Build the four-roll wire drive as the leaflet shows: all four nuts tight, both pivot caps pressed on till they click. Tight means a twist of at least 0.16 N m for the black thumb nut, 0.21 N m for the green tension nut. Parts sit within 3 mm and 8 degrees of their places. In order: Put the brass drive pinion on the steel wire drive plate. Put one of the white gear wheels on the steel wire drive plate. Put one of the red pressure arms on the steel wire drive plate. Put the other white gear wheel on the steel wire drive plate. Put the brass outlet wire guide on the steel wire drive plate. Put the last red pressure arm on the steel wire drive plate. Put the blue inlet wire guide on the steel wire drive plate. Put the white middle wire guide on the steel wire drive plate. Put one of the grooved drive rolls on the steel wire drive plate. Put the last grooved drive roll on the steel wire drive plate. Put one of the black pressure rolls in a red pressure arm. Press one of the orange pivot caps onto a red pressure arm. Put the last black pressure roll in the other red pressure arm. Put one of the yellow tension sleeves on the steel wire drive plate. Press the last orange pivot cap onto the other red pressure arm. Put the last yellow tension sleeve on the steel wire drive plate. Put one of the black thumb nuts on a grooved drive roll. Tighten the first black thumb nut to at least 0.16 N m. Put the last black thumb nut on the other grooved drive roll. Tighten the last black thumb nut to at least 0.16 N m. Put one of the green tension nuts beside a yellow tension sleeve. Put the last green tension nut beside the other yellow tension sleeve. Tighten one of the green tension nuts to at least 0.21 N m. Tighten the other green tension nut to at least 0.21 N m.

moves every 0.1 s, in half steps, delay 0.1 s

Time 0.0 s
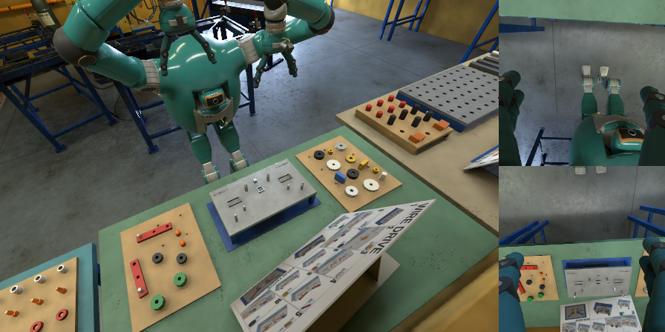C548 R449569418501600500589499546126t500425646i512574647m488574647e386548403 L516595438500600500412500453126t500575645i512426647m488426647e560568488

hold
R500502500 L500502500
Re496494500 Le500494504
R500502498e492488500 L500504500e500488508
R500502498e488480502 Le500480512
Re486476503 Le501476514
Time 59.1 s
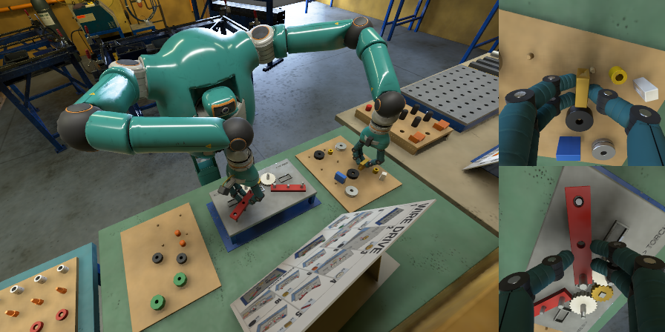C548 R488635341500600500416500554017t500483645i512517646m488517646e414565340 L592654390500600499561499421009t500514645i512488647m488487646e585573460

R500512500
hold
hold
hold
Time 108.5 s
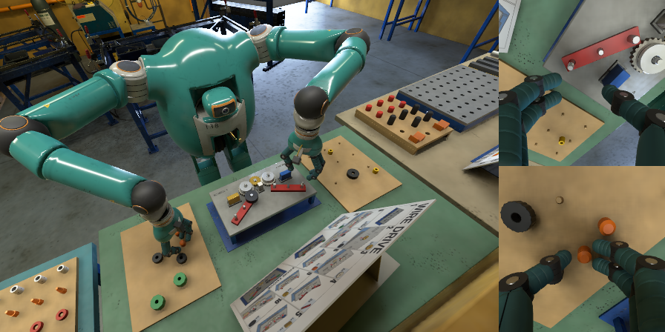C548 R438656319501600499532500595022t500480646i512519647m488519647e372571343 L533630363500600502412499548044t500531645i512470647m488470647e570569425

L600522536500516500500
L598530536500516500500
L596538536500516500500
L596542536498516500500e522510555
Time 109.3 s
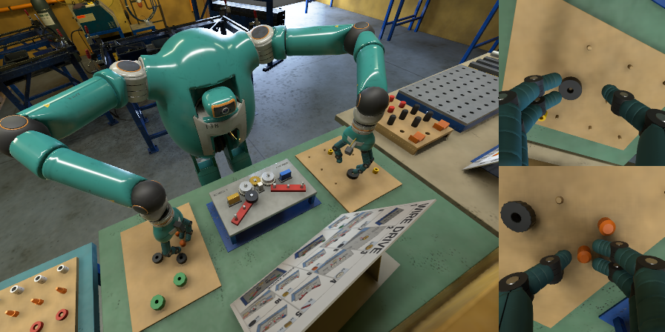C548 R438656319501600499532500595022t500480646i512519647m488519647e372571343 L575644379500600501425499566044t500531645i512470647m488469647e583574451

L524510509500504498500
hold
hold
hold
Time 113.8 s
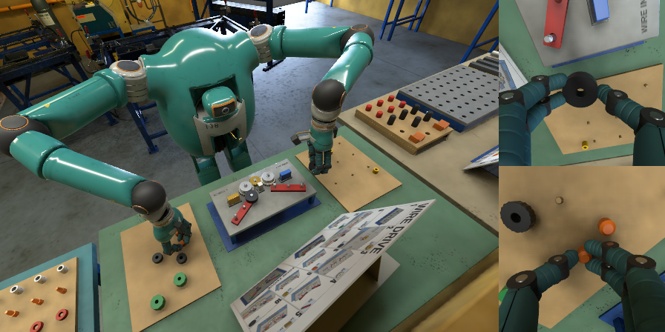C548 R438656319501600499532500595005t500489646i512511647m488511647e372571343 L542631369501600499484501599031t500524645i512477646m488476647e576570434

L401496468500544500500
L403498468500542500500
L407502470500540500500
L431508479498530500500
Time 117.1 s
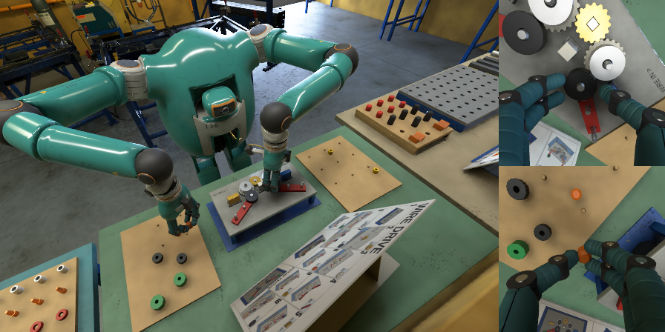C548 R450635325501600500537500593005t500488646i512511647m488510647e379562343 L510635358499600501532499595038t500528646i512473647m488472647e560574413

R594474544502512500500e584488491 L566476559500444500500
R598484546500512500500e588492492 L575492567500436500500
R598494544500510498500e592500496 L577504569500432500500
R600500544502510498500e594504500 L577506569500432500500
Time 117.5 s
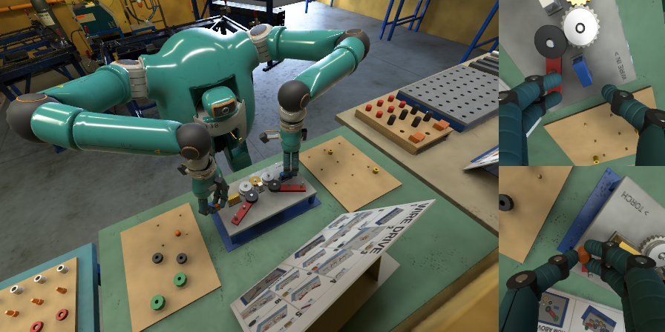C548 R471629334501600500545499589005t500488646i512511647m488510647e397559340 L523630370500600500493500600044t500531646i512470647m488470647e571569426

R600496544500512498500e594500510 L577508569500432500500
R598502546500512500500e597506514 L575520569502432500500
R598498544500510498500e595504520 L575526567502432500500
R598502544502510498500e593508526 L573534565500432500500
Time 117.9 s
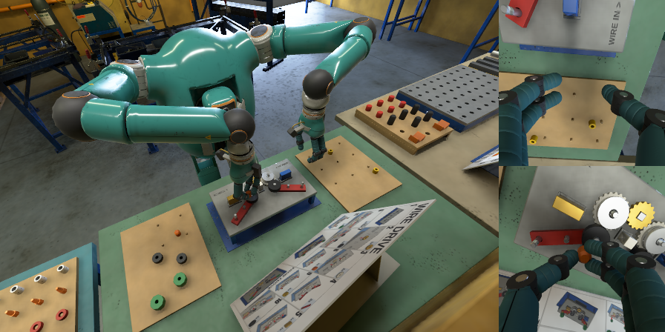C548 R493629344502600501552498585005t500488646i512511647m488510647e418559342 L540632385500600500445500584044t500531646i512470647m488470647e581568446

R598500544500510498500e593508534 L573536565500432500500
R592500542500510498500e588508538 L573538565500434500500
R567508533500508498500 L571540563500436500500
R543510520500504498500 L566536557500438500500
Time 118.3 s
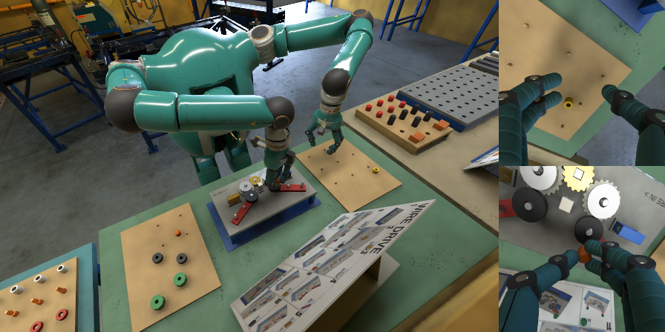C548 R511629352502600501558498581005t500488646i512511647m488510647e438561349 L554639397499600500414499551044t500531646i512470647m488470647e585568465

R520506507500502498500 L550528546500450500500
L533520531500468498500
L517510515500484498500
hold
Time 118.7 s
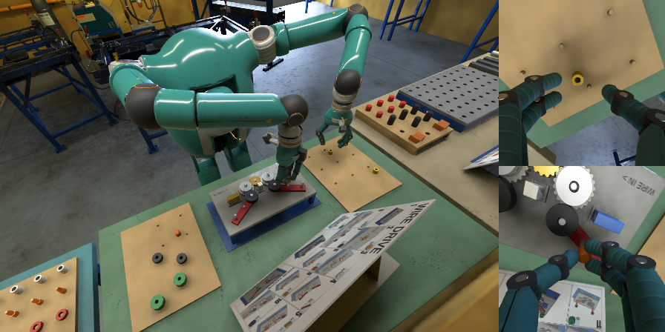C548 R519630356503600502561497579005t500488646i512511647m488510647e444563352 L567646409500600500401500511044t500531646i512470647m488470647e586568478

hold
hold
R502512500
R502522500500500502500
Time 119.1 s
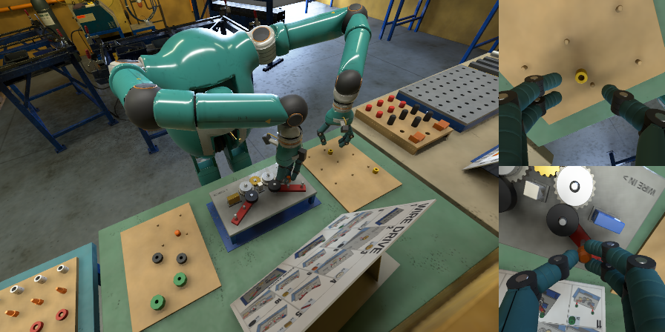C548 R519631356503600502561497580005t500488646i512511647m488510647e443563351 L568647410500600500400500508044t500531646i512470647m488470647e585568479

R502522500
R500516500
R500514500
R500512500
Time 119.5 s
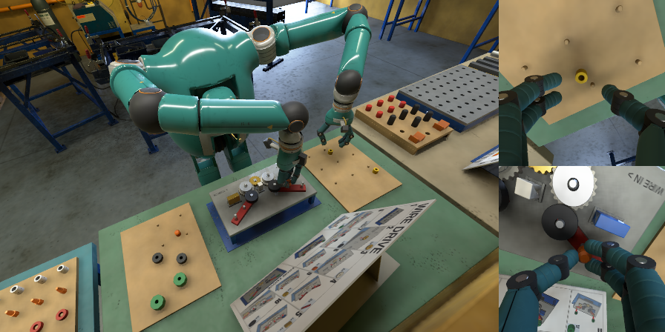C548 R519635356502600502561497580005t500488646i512511647m488510647e445565352 L568647410500600500400500509044t500531646i512470647m488470647e586568479

R500508498
R500504500
hold
hold
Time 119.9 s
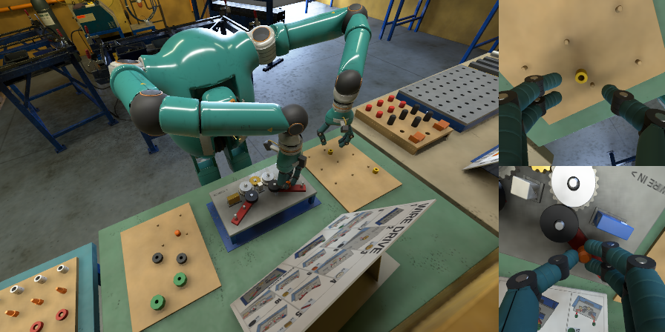C548 R520636356502600502561497579005t500488646i512511647m488510647e445566351 L568647410500600500400500509044t500531646i512470647m488470647e586568479

R500504500t500513494i500490496m500489496
R500508500t500515493i500489495m500488495
R500512500i500489495
R500512500
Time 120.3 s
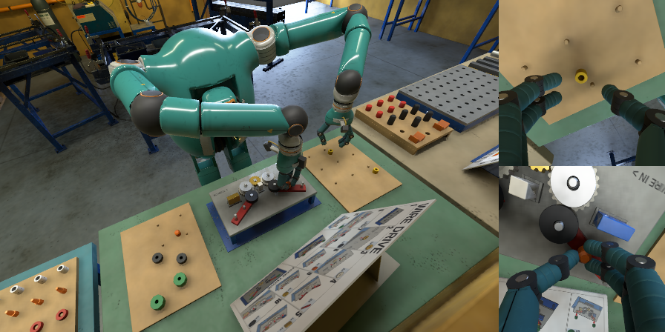C548 R520637356502600502561497580004t500489645i512510646m488510647e445567351 L568647410500600500400500509044t500531646i512470647m488470647e586568479

R500512500m500487495
R500512500
R500516500
R500518500
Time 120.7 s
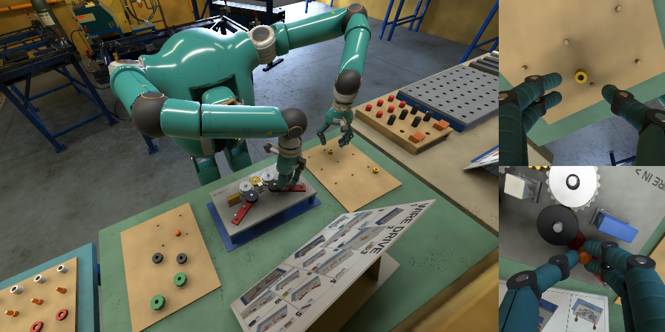C548 R520639355503600501561497579003t500489645i512509646m488509646e445568351 L567647410500600500400500509044t500531646i512470647m488470647e585568479

R500516500
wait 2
R500508500
R500502500
R500496500
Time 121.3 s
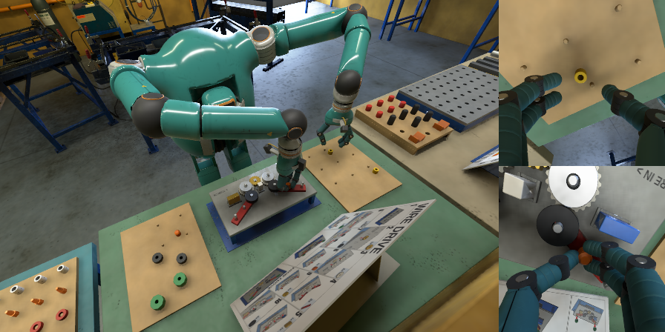C548 R520639355503600502561497579003t500490645i512509646m488509646e445568351 L567647410500600500400500509044t500531646i512470647m488470647e586568479

R500492500
hold
hold
hold
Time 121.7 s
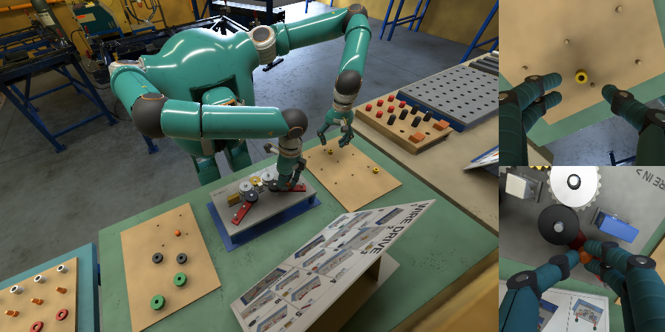C548 R519639355502600502561497580003t500489645i512510646m488510647e445568351 L568647410500600500400500509044t500531646i512470647m488470647e586568479

hold
Rt500511495i500492497m500491495 L498518502t500496500i500505500m500505500
R500498502t500504499i500497499m500497499 L498536502t500495500
Rt500499500i500501500m500501500 L498546502t500495500i500505500m500505500
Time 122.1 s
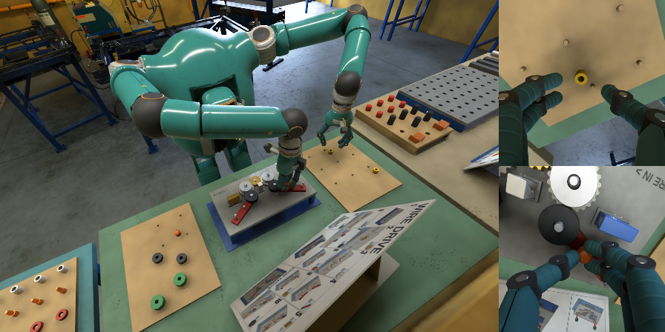C548 R519639355502600501561497580004t500489645i512510647m488510647e445568351 L567649410500600500400500509040t500529646i512472647m488472647e586568479

R500494500t500498500i500502500m500502500 L498544502t500495500i500505500m500505500e502512488
R500476500t500497499i500503499m500503499 L498534502t500499500i500501500m500501500
R494458498502502500500t500496499i500504499m500504499e494470500 L500522500500500500500t500496499i500504499m500504499
R464460489502510502500t500493500i500507500m500508500 Lt500497500i500503500m500503500
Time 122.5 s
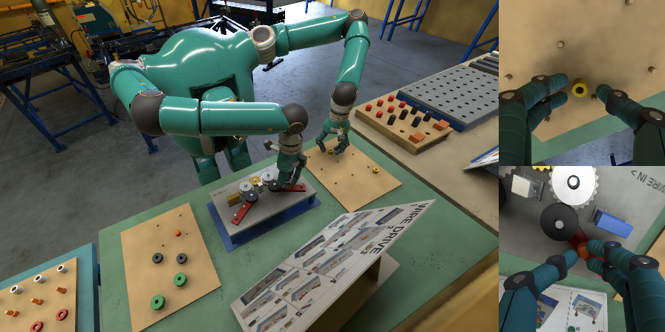C548 R520635355503600502561497579010t500486645i512513646m488513647e445567352 L567657410500600500400500509031t500525646i512477647m488476647e586571477

R431470477500518502500m500506500 L500504500t500496499i500503499m500503499
R409482470500524502500 Lt500493498i500505499m500505499
R401494468500526502500i500501500 Lt500500501i500500501m500501500
R399500468500526502500e405480472 Lt500502501i500499501
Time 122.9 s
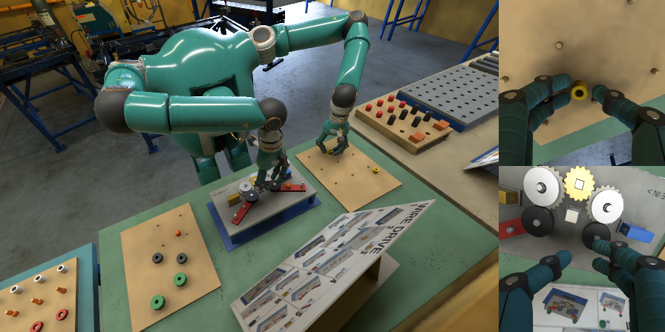C548 R507629351502600501570497572022t500480645i512519647m488519647e432560346 L567658410500600500400500509023t500520644i512480646m488480646e586572476

R399500466500526502500e403480480
R399500466500526502500e403486486
R397502468500528502500e404490492
R399502468500528502500e404492496
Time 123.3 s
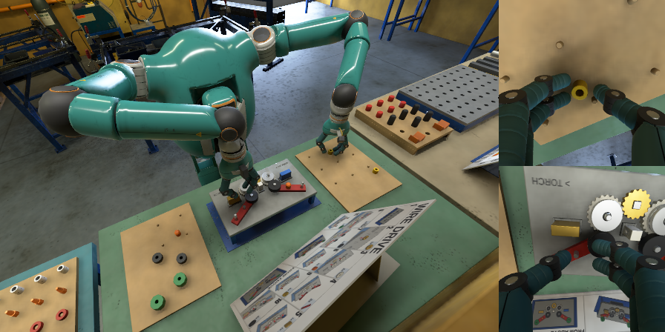C548 R482629343502600501584498555023t500480645i512519646m488519647e411556341 L567658410500600500400500508024t500522645i512480647m488480646e586572476

R401502466500526502500e404494502
R401510468500526502500e408500508
R401518468500528502500e410504514 L500500500
R403532470500528502500e419510515
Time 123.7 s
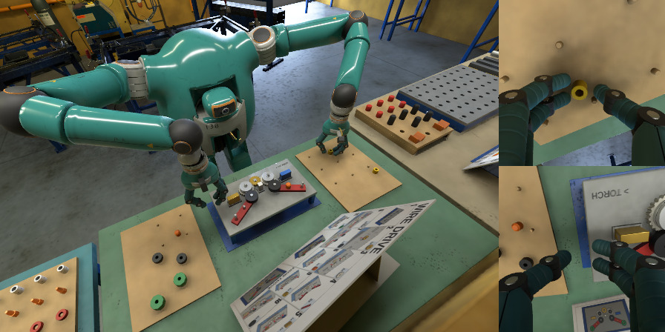C548 R460631337501600500593499536023t500480645i512519646m488519647e390555342 L567658410500600500400500508025t500522645i512480647m488480646e586572476

R409542470500526502500e427514517
R415548471500526502500e433518517
R419550473498526502500e441516518
R437544483500520502500
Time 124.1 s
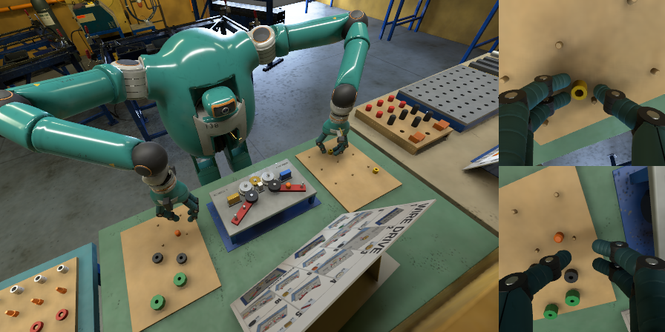C548 R440640330501600500599500517023t500480645i512519646m488519647e373558346 L567658410500600500400500509025t500522645i512480647m488480646e586572476

R457526488500512500500
R478514493500506500500
hold
hold
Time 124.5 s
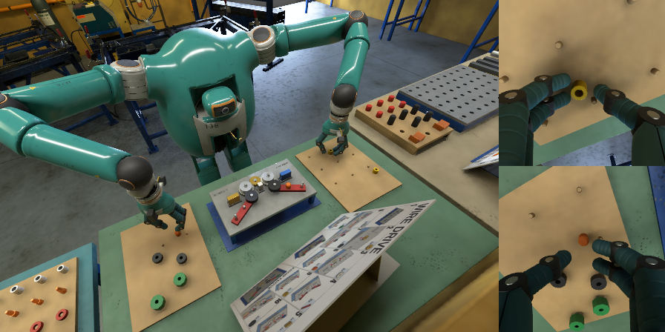C548 R432645328500600500600500508023t500480645i512519646m488519647e365560348 L567658410500600500400500509025t500522645i512480647m488480646e586572476

R502516502 Lt500496500i500505500m500503500
R500534502498500500500 Lt500495500m500504500
R500544502 Lt500495500i500506500m500504500
R500544502 Lt500495500i500505500m500504500
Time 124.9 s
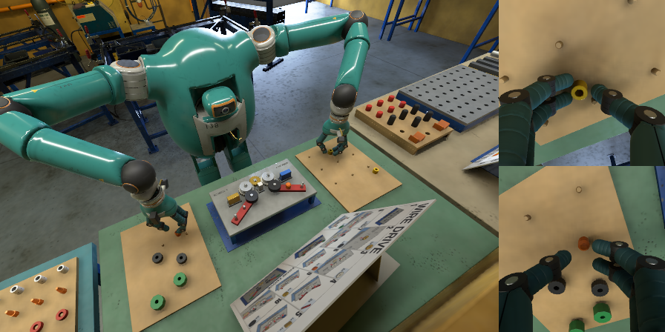C548 R432650328500600499600500508023t500480645i512519646m488519647e366562347 L567658410500600500400500509018t500518645i512483647m488483646e586572476

R500534500 Lt500495500i500505500m500504500
R500522500 Lt500495500i500506500m500504500
R500510500 Lt500500499i500501500m500504500
Lt500498499i500502499m500501500
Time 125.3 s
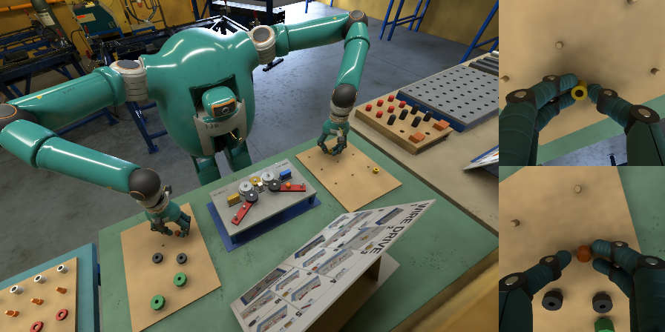C548 R432656328500600499600500508023t500480645i512519646m488519647e367565346 L567658410500600500400500508010t500514646i512487647m488486647e586572476

Lt500493497i500505497m500503498
Lt500489496i500508497m500506498
Lt500488496i500508497m500507497
Lt500490496i500508497
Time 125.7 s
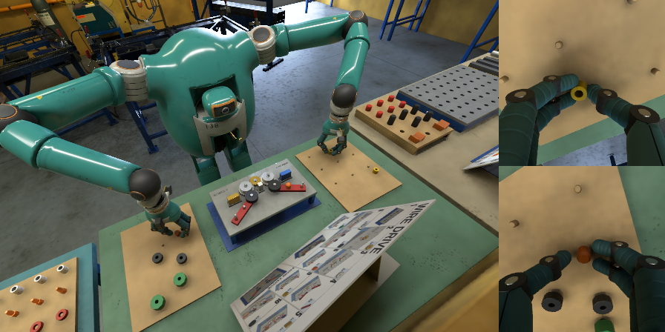C548 R432656328500600499600500508023t500480645i512519646m488519647e367566346 L567658410500600500400500509008t500513645i512488646m488487646e586572476

Rt500504500i500496500m500496500 Lm500508497
Rt500505500i500495500m500495500 Li500509497
Rm500495500
Rt500505500i500495500m500495500
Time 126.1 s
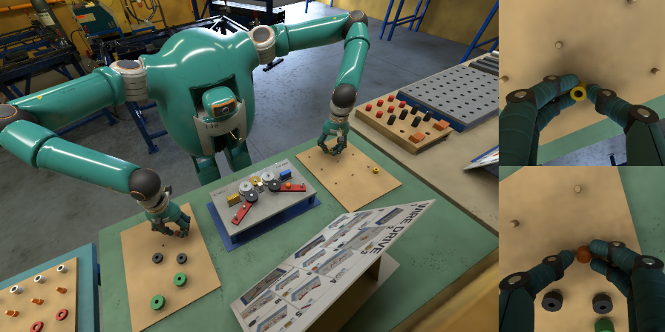C548 R432656328500600499600500508015t500483645i512516647m488516647e367566346 L567658410500600500400500509007t500512645i512488647m488487646e586572476

Rt500505500i500495500m500495500
Rt500505500i500495500m500495500
Rt500499500i500495500m500499500
Rt500503499i500498499m500497499
